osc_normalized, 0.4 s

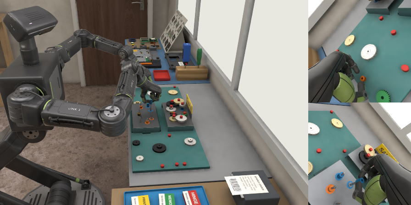R 514 31 81, 0 0 -100, 94 34 0, 2, tips 18 34 106, 18 57 108, 7 45 63, -10 43 56, -22 42 51. L 496 321 23, 0 0 -100, -94 34 0, 11, tips 18 -28 106, 18 -66 108, 7 -43 74, -10 -40 66, -21 -39 60. Base. Camera 401 -1081 715, 10 87 -49, 99 -10 2

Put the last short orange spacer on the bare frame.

[-0.003, -0.002, -0.035, 0.000, 0.000, 0.000, 1.00, 0.000, 0.000, 0.000, 0.000, 0.000, 0.000, 0.000, 0.000, 0.000, 0.000, 0.000, 0.000, 0.000, 0.000, 0.000, 0.004, -0.009, -0.067, 0.000, 0.000, 0.000, 0.77, 0.000, 0.000, 0.000, 0.000, 0.000, 0.000, 0.000, 0.000, 0.000, 0.000, 0.000, 0.000, 0.000, 0.000, 0.000, 0.000, 0.000, 0.000]
